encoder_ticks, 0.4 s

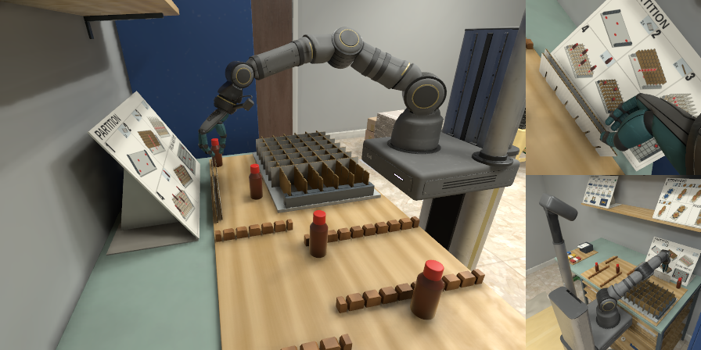R joints 30 56 48 62 -41 45 3, 662 -23 111, -9 -1 -100, 98 17 -9, 12, tips 13 27 104, 18 51 105, 3 52 105. Torso joints 583. Base. Camera 662 751 402, -15 -89 -44, -98 19 -5
2394,2686,2596,2751,1585,2561,2084,12,13,27,104,18,51,105,3,52,105,583,0,0,2048

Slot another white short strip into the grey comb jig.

2303,2744,2523,2630,1558,2577,2182,11,13,27,104,18,51,105,3,52,105,583,0,0,2048
